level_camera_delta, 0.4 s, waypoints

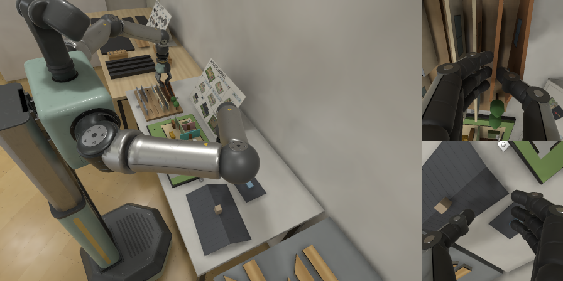R 93 835 611, 0 100 0, 26 0 97, 49, tips 0 -34 145, 23 32 146, 0 33 147, -23 33 147. L -243 908 1322, -3 100 -2, 90 4 44, 2, tips 0 12 146, 23 -7 147, 0 -7 148, -23 -10 147. Base. Camera 995, 5 73 68, 100 -7 0

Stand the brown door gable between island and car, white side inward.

R500500500t500500500i500500500m500500500r500500500 L500458500500500500498t500482491i500510495m500511496r500508497 B500500500
